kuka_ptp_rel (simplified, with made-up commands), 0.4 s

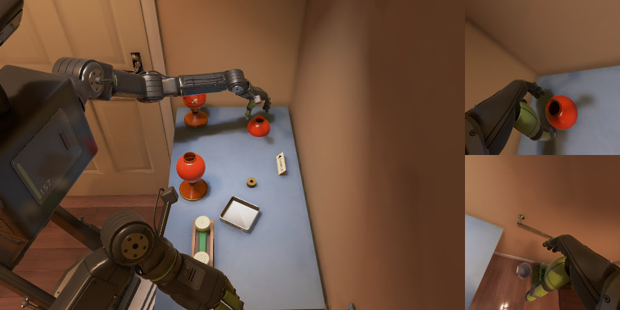R joints 77 41 -58 115 -125 99 -120, 499 -154 388, 0 0 -100, 100 0 0, 96, tips 15 -12 123, 21 106 124, 4 106 125, -13 107 122, -28 104 102. L joints 6 49 15 65 25 -57 32, 402 690 85, -2 1 -100, -58 -81 1, 76, tips 15 -1 124, 24 -92 126, 6 -92 125, -10 -40 66, -21 -39 59. Torso joints 437. Base. Camera 609 -373 1054, -18 63 -75, 96 29 1

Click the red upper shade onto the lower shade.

L: PTP_REL {A1 3.06, A2 -0.85, A3 -1.76, A4 -3.41, A5 -1.31, A6 1.52, A7 -0.28}
L: GRIP(76.1)
